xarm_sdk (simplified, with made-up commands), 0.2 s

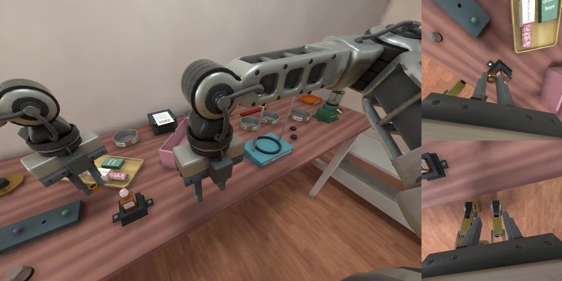R 300 -90 173, 0 0 -100, 18 -98 0, 43. L 424 163 141, 0 0 -100, 61 -79 0, 20. Base. Camera 121 -28 449, 74 -26 -62, -33 -94 0
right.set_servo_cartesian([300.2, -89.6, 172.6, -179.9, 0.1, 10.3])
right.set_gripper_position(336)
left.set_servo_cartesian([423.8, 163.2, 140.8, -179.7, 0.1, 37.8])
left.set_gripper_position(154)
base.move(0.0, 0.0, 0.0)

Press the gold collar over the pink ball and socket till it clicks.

right.set_servo_cartesian([300.2, -89.8, 172.5, -179.8, 0.1, 10.3])
left.set_servo_cartesian([421.5, 120.6, 139.8, -180.0, 0.2, 37.8])
left.set_gripper_position(0)
base.move(-0.1, -0.1, 0.0)
